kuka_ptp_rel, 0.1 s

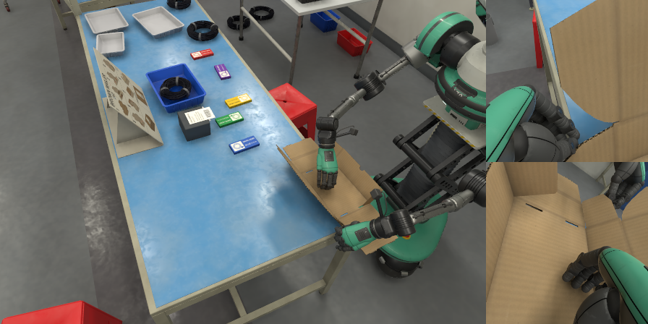R joints 48 15 -38 70 59 -70 -46, 567 -32 767, 0 0 -100, 33 94 0, 57, tips 12 11 124, 21 83 125, 4 82 125, -12 84 121, -27 86 109. L joints 45 14 -7 61 42 -66 13, 661 187 799, -8 -55 -83, -99 -6 14, 0, tips 14 -43 123, 21 -52 126, 4 -50 125, -13 -51 122, -28 -85 109. Torso joints 236. Base. Camera 1191 566 1794, -26 -59 -76, -92 39 1

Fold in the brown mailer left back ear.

R: PTP_REL {A1 -0.05, A2 0.06, A3 0.02, A4 0.13, A5 0.01, A6 -0.02, A7 0.03}
R: GRIP(54.8)
L: PTP_REL {A1 -5.03, A2 -0.01, A3 0.36, A4 7.20, A5 -0.53, A6 0.63, A7 1.74}
L: GRIP(0.3)
